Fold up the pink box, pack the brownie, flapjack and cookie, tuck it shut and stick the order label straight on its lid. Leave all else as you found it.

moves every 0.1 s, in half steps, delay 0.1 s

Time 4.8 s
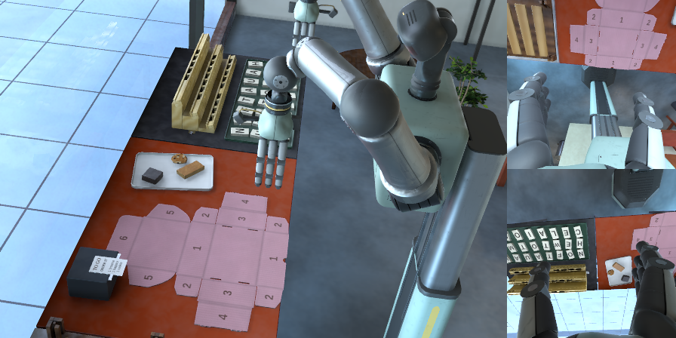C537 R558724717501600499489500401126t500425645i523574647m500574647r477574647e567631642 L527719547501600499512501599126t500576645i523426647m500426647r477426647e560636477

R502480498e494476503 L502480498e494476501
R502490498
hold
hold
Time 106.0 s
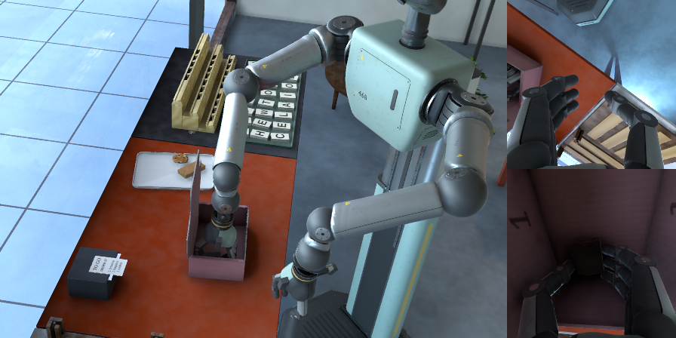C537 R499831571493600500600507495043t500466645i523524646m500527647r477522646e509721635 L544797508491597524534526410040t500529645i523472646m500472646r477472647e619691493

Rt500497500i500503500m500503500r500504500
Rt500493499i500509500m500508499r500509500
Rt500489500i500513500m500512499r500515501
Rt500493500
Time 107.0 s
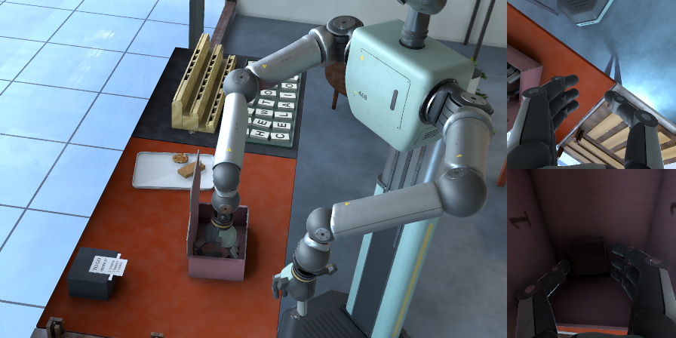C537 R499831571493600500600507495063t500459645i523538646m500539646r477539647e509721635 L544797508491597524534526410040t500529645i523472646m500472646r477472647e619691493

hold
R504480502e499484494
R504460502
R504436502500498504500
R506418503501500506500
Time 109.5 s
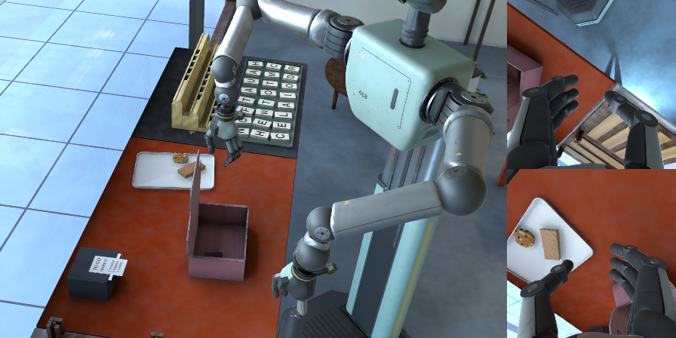C537 R492804669498600500579501439055t500462645i523536646m500536646r477536647e517701732 L543797508491597524534526410040t500529645i523472646m500472646r477472647e618691493

R410510562500518498500
R425530551500514498500
R454566531500508500500
R482588514500504502500
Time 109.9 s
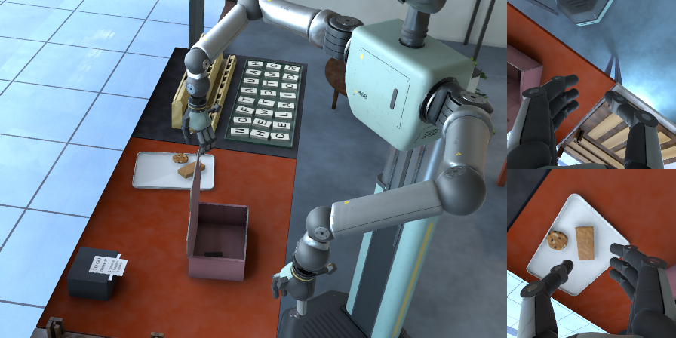C537 R473810681501600500571499430055t500462645i523536646m500536646r477536647e515703729 L543797508491597524534526410040t500529645i523472646m500472646r477472647e618691493

R498562504
R502520498
hold
hold
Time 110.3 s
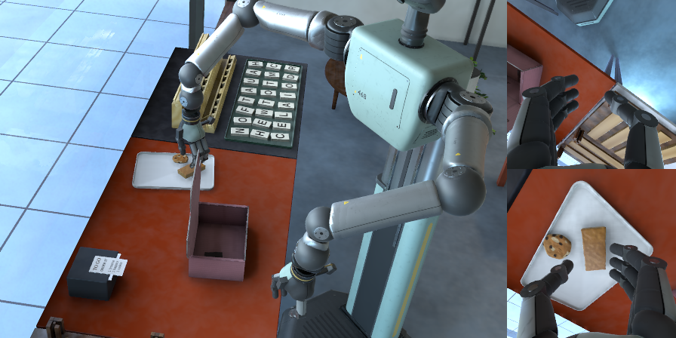C537 R472821682500600500571500429056t500462645i523536646m500536646r477536647e514705727 L543797508491597524534526410040t500529645i523472646m500472646r477472647e618691493

hold
hold
R502498498
hold
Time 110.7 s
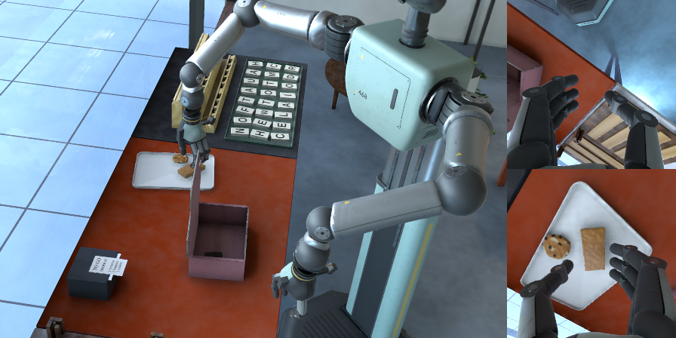C537 R472821682500600500571500429056t500462645i523536646m500536646r477536647e514705727 L543797508491597524534526410040t500529645i523472646m500472646r477472647e618691493

R502496498
hold
hold
hold
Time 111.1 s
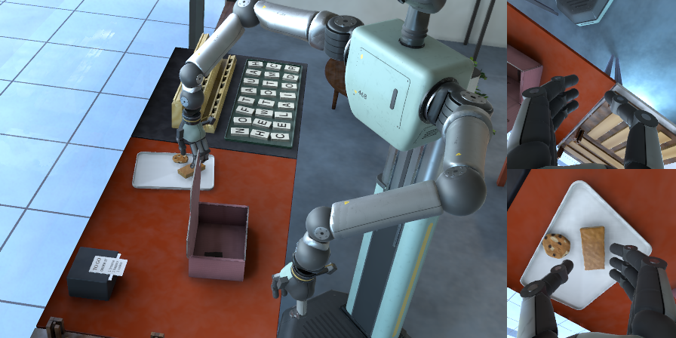C537 R472820682500600500571500429056t500462645i523536646m500536646r477536647e514705727 L543797508491597524534526410040t500529645i523472646m500472646r477472647e618691493

R511530495500502500500
R517560494
R513556495
R504534498
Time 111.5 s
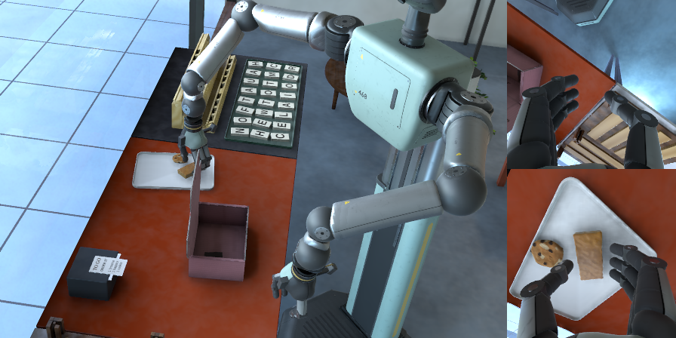C537 R474831680500600500570500428056t500462645i523536646m500536646r477536647e512709724 L543797508491597524534526410040t500529645i523472646m500472646r477472647e618691493

hold
R504502502
hold
Rt500502500i500499500m500498500r500498500
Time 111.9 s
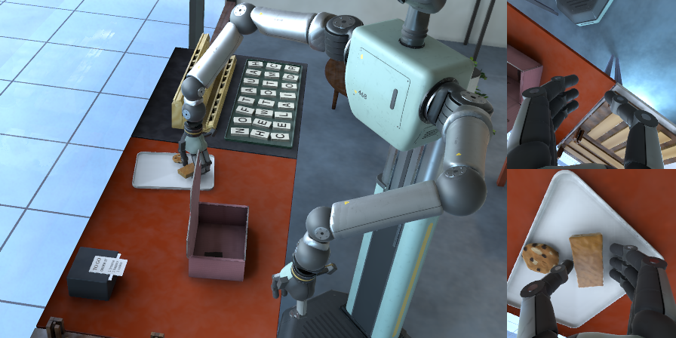C537 R474832681500600500570500428055t500462645i523536646m500536646r477536647e512710723 L543797508491597524534526410040t500529645i523472646m500472646r477472647e618691493

Rt500505500i500495500m500495500r500495500
hold
Rt500505500i500495500m500495500r500495500
Rt500505500i500495500m500495500r500495500
Rt500505500i500495500m500495500r500495500
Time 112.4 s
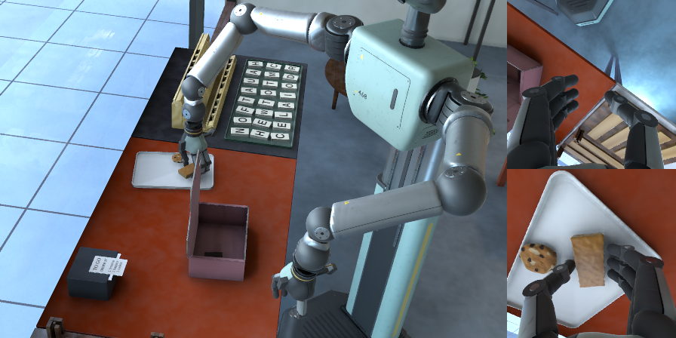C537 R474832681500600500570499428044t500468645i523530646m500530646r477531647e512710723 L543797508491597524534526410040t500529645i523472646m500472646r477472647e618691493

Rt500505500i500495500m500495500r500495500
Rt500500499i500501500m500501500r500495500
Rt500502499i500499500m500499500r500499500
Rt500506499i500498500m500498500r500499500
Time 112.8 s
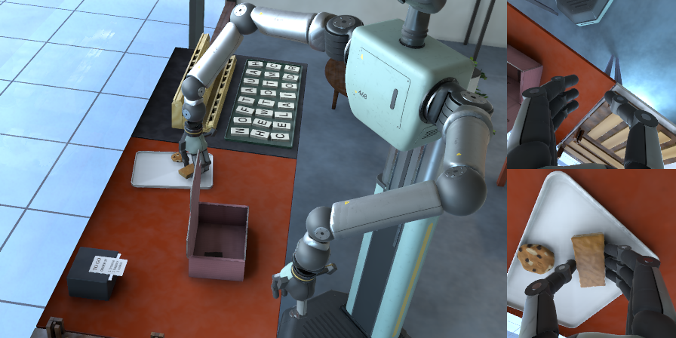C537 R474832681500600500570500428043t500468645i523528647m500529647r477528647e512710723 L543797508491597524534526410040t500529645i523472646m500472646r477472647e618691493

hold
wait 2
Rt500504499m500497499r500498499
Ri500497499
hold
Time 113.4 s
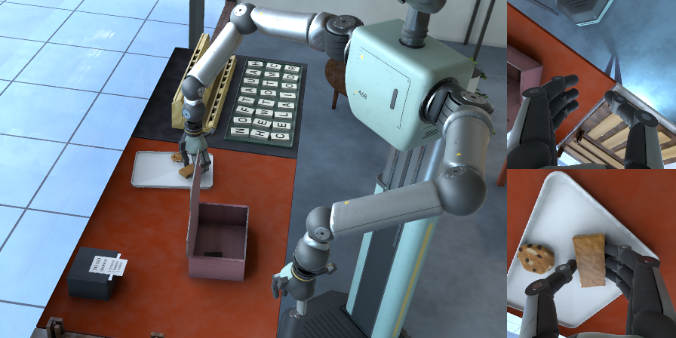C537 R474832681500600500570500428040t500470645i523528647m500528647r477529646e512710723 L543797508491597524534526410040t500529645i523472646m500472646r477472647e618691493

hold
hold
R502494500
R502488500
R502482498
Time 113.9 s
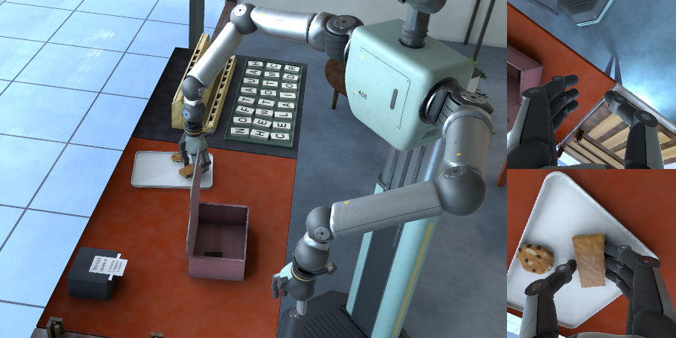C537 R474831681500600500570500428040t500469645i523528646m500528646r477528646e512710724 L543797508491597524534526410040t500529645i523472646m500472646r477472647e618691493

R504478500
R502476498
R502476498e498488500
R502484500
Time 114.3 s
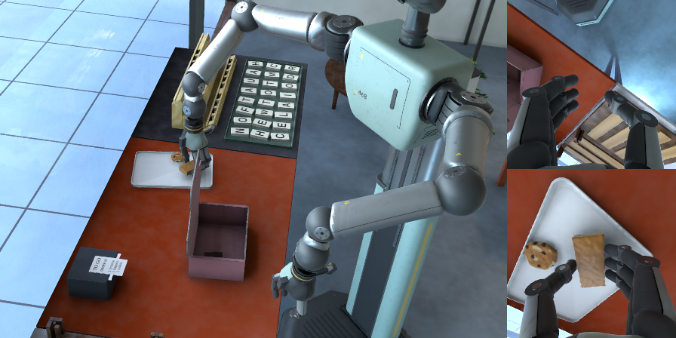C537 R474826681500600500570500429040t500469645i523528646m500528646r477528646e512707725 L543797508491597524534526410040t500529645i523472646m500472646r477472647e618691493

hold
hold
hold
R502484498
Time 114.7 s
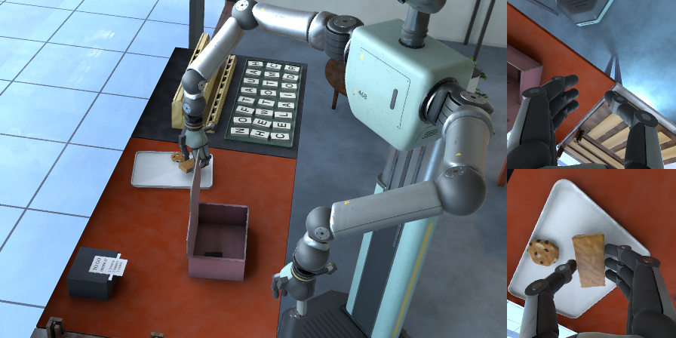C537 R474826681500600500570500428040t500469645i523528646m500528646r477528646e513707725 L543797508491597524534526410040t500529645i523472646m500472646r477472647e618691493

R502466498
R502438500
R506416499500502500500
R517418490500504500500
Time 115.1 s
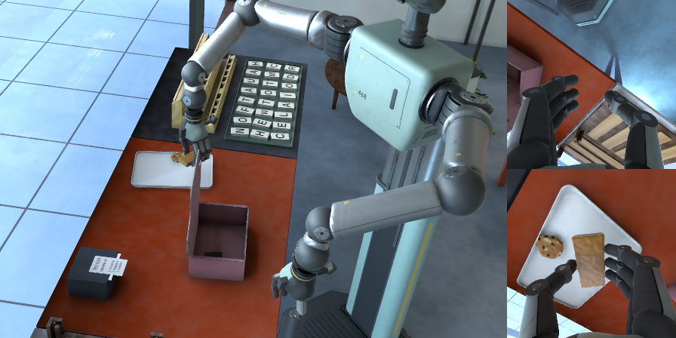C537 R474811680500600500569500428040t500469645i523528646m500528646r477528646e515703730 L543797508491597524534526410040t500529645i523472646m500472646r477472647e618691493

R535436480500508502500
R555464464500514502500
R572486454500518502500
R581496445500520502500
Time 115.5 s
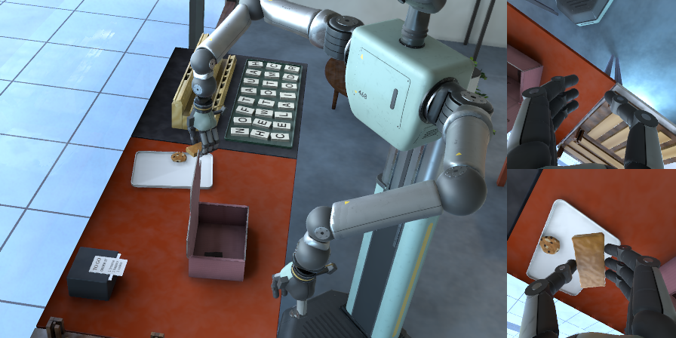C537 R485805674498600500562501422040t500469645i523528646m500528646r477528646e518702733 L543797508491597524534526410040t500529645i523472646m500472646r477472647e618691493

R583500448498520502500e488498486
R583500448498520502500
R581498445498520504500
R573498442498520504500
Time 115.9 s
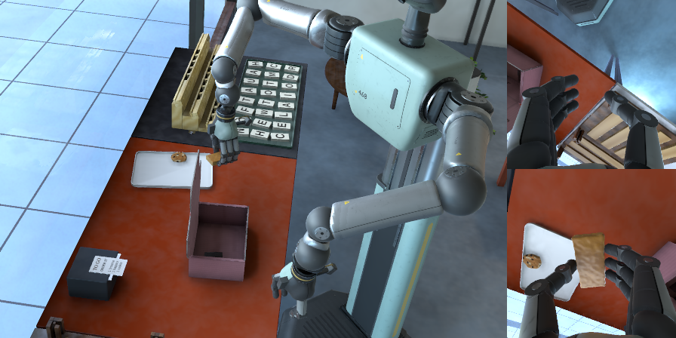C537 R502805662496600499550501413040t500469645i523528646m500528646r477528646e515702729 L543797508491597524534526410040t500529645i523472646m500472646r477472647e618691493

R562498435498522502500
R535500424498522502500
R510500415500520502500e445504405
R495498407500520502500e448502395
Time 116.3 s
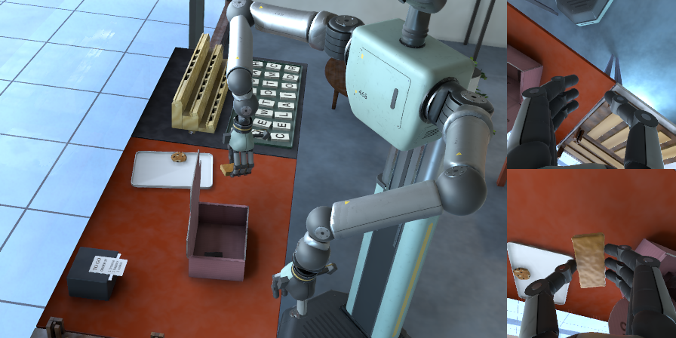C537 R511805647494600499536501407040t500469645i523528646m500528646r477528646e505704714 L543797508491597524534526410040t500529645i523472646m500472646r477472647e618691493

R490498404498520504500e458502398
R489498406498522504500
R489496406498522504500e473492394
R489498406498520504500e479482391
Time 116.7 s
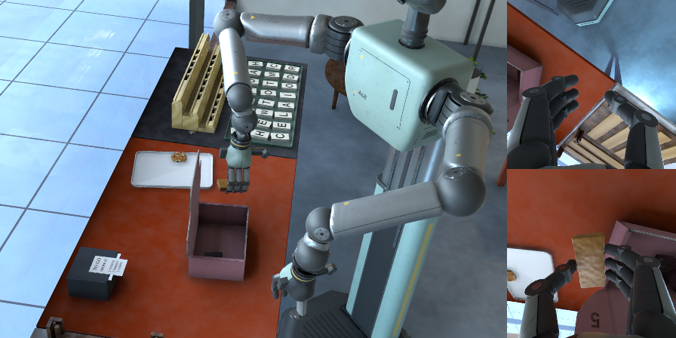C537 R508805626492600499520501402040t500469645i523528646m500528646r477528646e498704691 L543797508491597524534526410040t500529645i523472646m500472646r477472647e618691493

R486498404498520504500
R487498406498520504500
R489498406498520504500e503496396
R487498406498520504500e507482394
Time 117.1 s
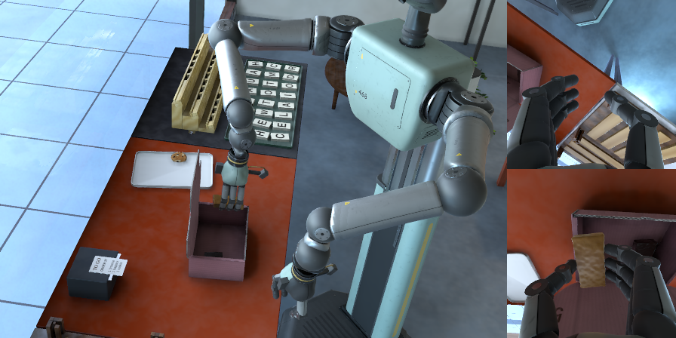C537 R506805604489599500505500400040t500469645i523528646m500528646r477528646e497702669 L543797508491597524534526410040t500529645i523472646m500472646r477472647e618691493

R489496412498518504500
R494496447500512502500
hold
hold
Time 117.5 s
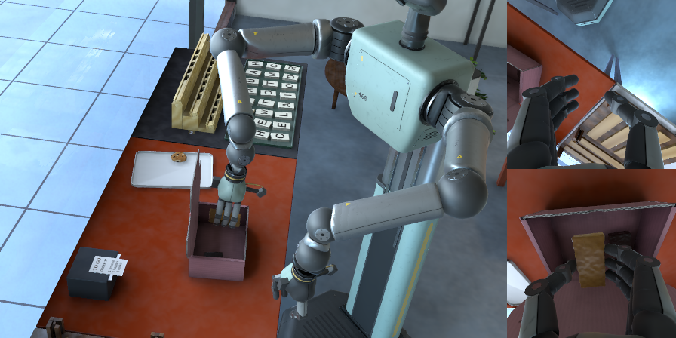C537 R504805591488599501496501400040t500470645i523528646m500528646r477528646e498701656 L544797507491596524534526410040t500529645i523472646m500472646r477472647e619691493

hold
hold
hold
R500500502
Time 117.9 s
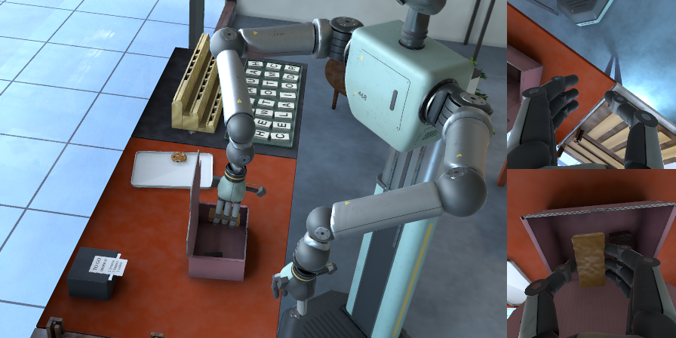C537 R504805592488599501496500400040t500470645i523528646m500528646r477528646e498701656 L543797508491597524534526410040t500529645i523472646m500472646r477472647e619691493

R500500504
hold
hold
hold
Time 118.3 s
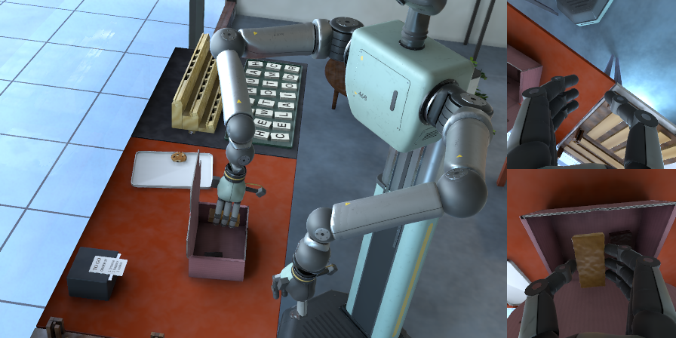C537 R504805592488599501496500400040t500470645i523528646m500528646r477528646e498701656 L544797508491597524534526410040t500529645i523472646m500472646r477472647e619691493

hold
R502544502498500498500
R500588502498500496500
R500606504501500494500e512566481
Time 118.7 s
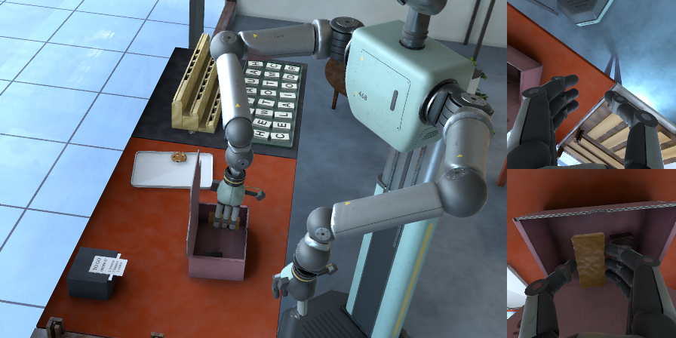C537 R504818592490600501496500400040t500470645i523528646m500528646r477528646e499707656 L544797508491597524534526410040t500529645i523472646m500472646r477472647e619691493

R500598502499500494500e514558482
R502572504e512544487
R502540504t500503499i500499500m500499500r500499500e507528493
R500516502498500500500t500501500e503512494
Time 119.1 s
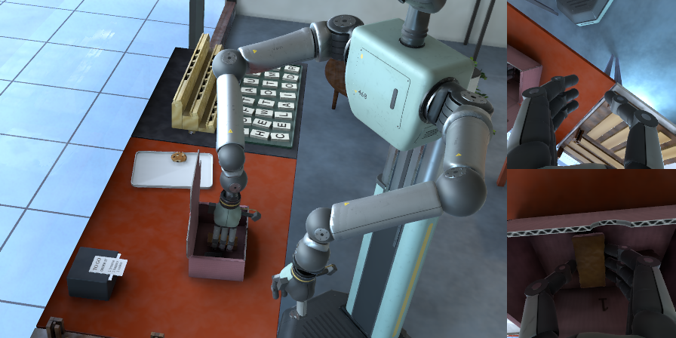C537 R504831592493600500496500400041t500469645i523528646m500528646r477528646e501716653 L543797508491597524534526410040t500529645i523472646m500472646r477472647e618691493

Rt500499500i500501500m500501500r500501500
hold
Rt500499500i500502500m500501500r500501500
Rt500499500m500502500r500502500
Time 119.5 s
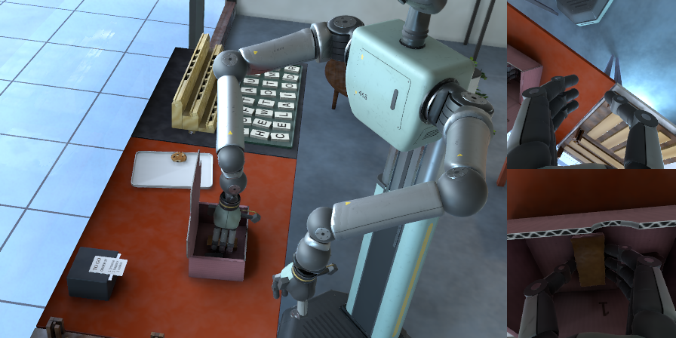C537 R504832592493600500496499400043t500468645i523528646m500529646r477529646e501717653 L544797508491597524534526410040t500529645i523472646m500472646r477472647e618691493

Rt500497500i500504501m500504500r500503500
Rt500496500i500506501m500505500r500504500
Ri500507501
Rt500498500i500507501m500502500
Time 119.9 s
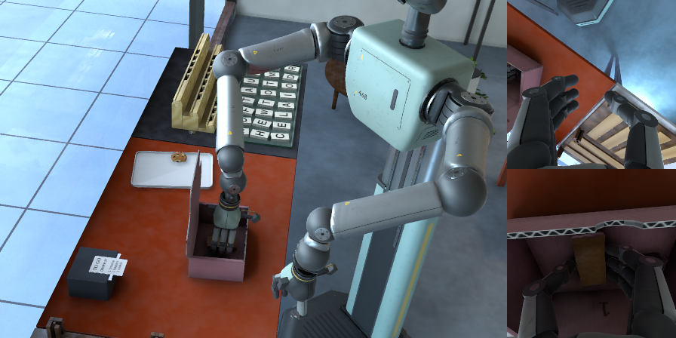C537 R504832592493600500496499400051t500464645i523531646m500533646r477533646e501717653 L544797508491597524534526410040t500529645i523472646m500472646r477472647e618691493

Ri500507501
hold
R502498502498500502500
R503494506476498501500i500505501
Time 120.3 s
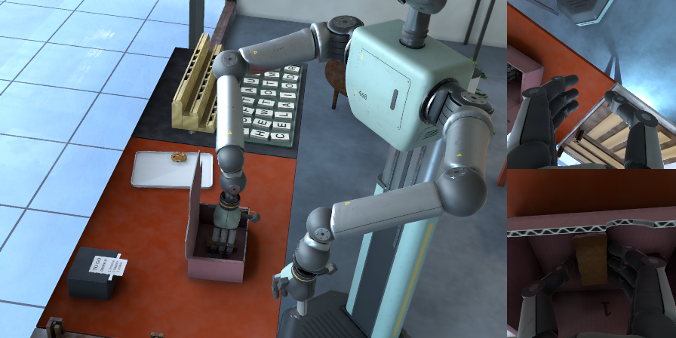C537 R504831592493600499496499400051t500464645i523534646m500533646r477533646e501717654 L544797508491597524534526410040t500529645i523472646m500472646r477472647e618691493

R505488511453496502500
R503486512449496504500i500499500
R502488504457496503500i500497500
R500492486474498501500
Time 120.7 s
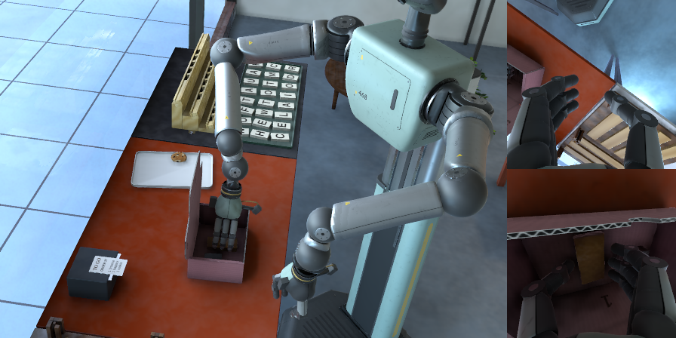C537 R504829593492594467499467406051t500464645i523536647m500533646r477534646e498718678 L544796508491597524534526410040t500529645i523472646m500472646r477472647e619691493

R500498470i500498500
R501500462
R500500464
R500498466e500502466
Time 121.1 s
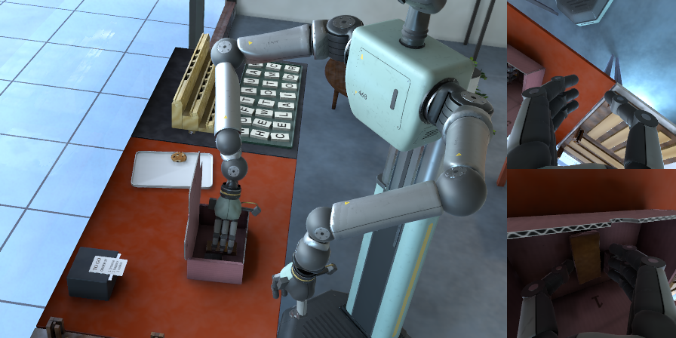C537 R503828586492593464499463407052t500464645i523535647m500533646r477534646e499719675 L543797508491597524534526410040t500529645i523472646m500472646r477472647e618691493

R499494472e500496466
R501466488506500501500
R502434504512502499500
R503418510516502500500
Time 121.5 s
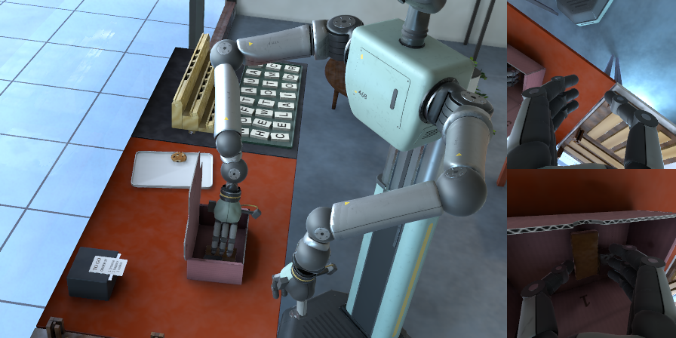C537 R503821582492594468498467405052t500464645i523535647m500533646r477534646e498714670 L543797508491597524534526410040t500529645i523472646m500472646r477472647e618691493

R503418512518502498500m500501500e493442473
R503416512520502498500
R501422512520502498500r500501500
R503452508512500499500
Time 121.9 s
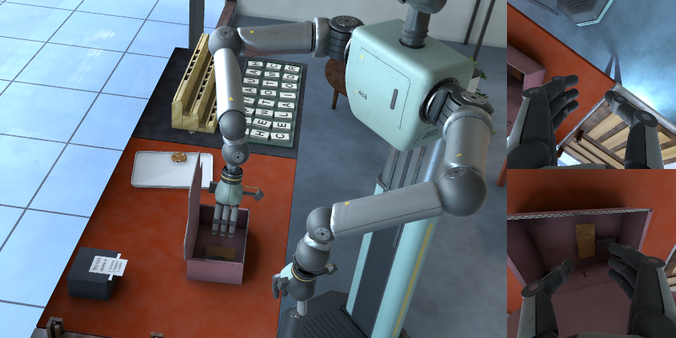C537 R503805585492598481497481402052t500464645i523535647m500534646r477534646e497703666 L544797508491597524534526410040t500529645i523472646m500472646r477472647e618691493

R502482504
hold
hold
hold
